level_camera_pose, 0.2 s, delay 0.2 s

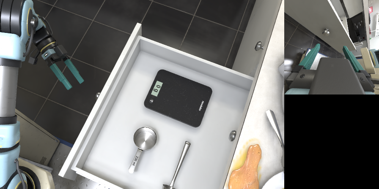R -244 909 392, 58 37 -73, -25 -77 -59, 80. Camera 990, 0 93 36, 100 0 0
R439727348558537427475423441080

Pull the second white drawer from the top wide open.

done
